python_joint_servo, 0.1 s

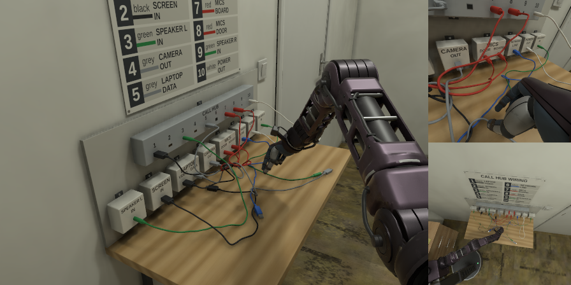R joints -4 122 -83 78 -112 -25 -49, 206 -715 945, 49 14 -86, 9 -99 -11, 7, tips 13 25 105, 13 53 105, 5 37 63, -8 34 55, -18 33 50. Torso joints 626. Base. Camera 309 173 1422, 5 -92 -40, -100 -4 -5
arm.servo_j([-0.070, 2.122, -1.451, 1.356, -1.957, -0.431, -0.858])
arm.gripper.move(0.007)
arm.move_thumb(0.013, 0.025, 0.105)
arm.move_index(0.013, 0.053, 0.105)
arm.move_middle(0.005, 0.037, 0.063)
arm.move_ring(-0.008, 0.034, 0.055)
arm.move_little(-0.018, 0.033, 0.050)
torso.move(0.626)
base.move(0.000, 0.000, 0.000)

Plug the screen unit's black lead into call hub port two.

arm.servo_j([-0.118, 2.059, -1.387, 1.316, -1.973, -0.407, -0.829])
arm.gripper.move(0.008)
arm.move_thumb(0.012, 0.024, 0.105)
arm.move_index(0.012, 0.054, 0.105)
